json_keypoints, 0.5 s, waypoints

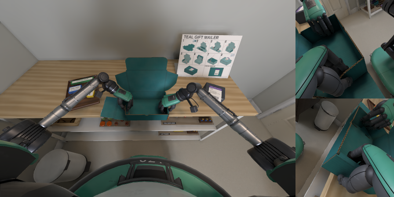R 407 -95 26, 0 0 -100, -4 100 0, 9, tips 15 35 123, 22 59 124, 4 60 124, -13 61 120, -28 60 109. L 397 140 45, -28 -2 -96, -1 100 -2, 0, tips 16 -33 123, 21 -46 124, 4 -43 123, -13 -47 122, -28 -49 110. Base. Head 2 50. Camera 101 3 561, 60 3 -80, 4 -100 0
{"right": {"points": [406.5, -95.6, 146.1, 407.2, -109.6, 26.0, 405.9, -80.4, 26.2], "thumb": [15.4, 35.1, 122.9], "index": [22.2, 59.1, 124.3], "middle": [4.2, 59.7, 123.5], "ring": [-12.6, 60.9, 120.4], "little": [-27.8, 60.2, 109.3]}, "left": {"points": [430.4, 142.4, 160.5, 397.2, 150.2, 45.0, 397.4, 130.2, 45.3], "thumb": [15.8, -32.5, 122.9], "index": [21.2, -46.0, 124.0], "middle": [4.3, -42.7, 122.8], "ring": [-12.9, -46.7, 121.6], "little": [-27.7, -49.1, 109.6]}, "base": [0.0, 0.0, 0.000], "head": [0.043, 0.873]}

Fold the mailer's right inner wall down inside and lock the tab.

{"right": {"points": [409.0, -98.4, 220.3, 409.8, -131.6, 100.7, 407.1, -67.9, 99.9], "thumb": [15.4, 17.8, 123.6], "index": [21.3, 76.0, 125.5], "middle": [4.2, 76.7, 124.8], "ring": [-12.6, 77.5, 121.1], "little": [-27.8, 79.3, 109.5]}, "left": {"points": [429.3, 143.5, 156.3, 396.1, 151.5, 40.9, 396.2, 131.5, 41.2], "thumb": [18.7, -58.4, 112.8], "index": [18.4, -29.8, 115.1], "middle": [5.9, -32.9, 116.1], "ring": [-12.9, -46.6, 121.6]}, "base": [-0.1, -0.2, 0.000]}
